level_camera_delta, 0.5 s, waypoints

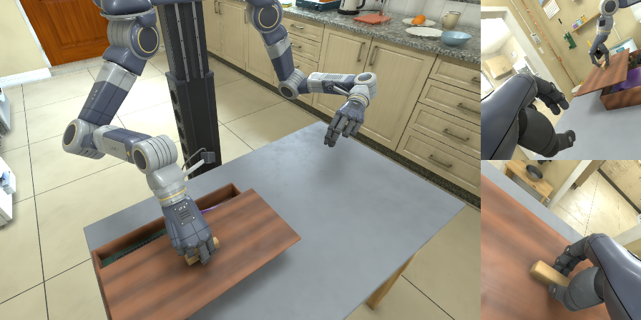R -102 538 327, 1 100 -1, 56 -1 -83, 12, tips 16 34 124, 24 61 125, 8 61 125, -10 42 56, -22 42 51. L 251 473 630, -41 77 -48, 35 62 70, 31, tips 15 -24 124, 24 -70 125, 6 -70 125, -10 -40 66, -21 -39 59. Base. Camera 654, -2 65 76, 100 3 0

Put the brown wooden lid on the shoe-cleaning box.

R462501545500500500488t506537481i497482492m498480490r500500500l501500500 L501500500500500500499t500500500i500500500r500500500l500500499 B500500500
